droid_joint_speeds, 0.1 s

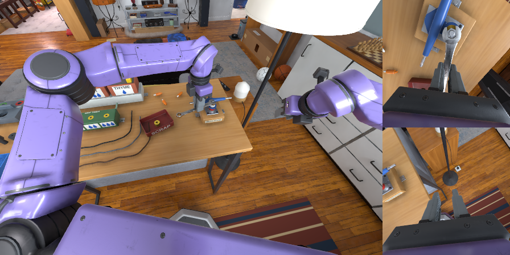R joints 146 65 48 126 65 81 34, 497 -252 145, 50 1 -86, 1 -100 0, 28. L joints 115 19 70 82 85 100 -28, 530 50 100, -1 0 -100, -81 -59 1, 15. Torso joints 735. Base. Head 10 54. Camera 120 11 517, 58 10 -81, 17 -99 0

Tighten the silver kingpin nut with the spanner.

[0.00, -0.01, 0.00, 0.00, 0.00, 0.00, 0.00, 0.70, -0.02, -0.02, -0.04, -0.15, 0.02, 0.01, -0.66, 1.00, 0.000, 0.000, 0.000, 0.00, 0.00, 0.00]
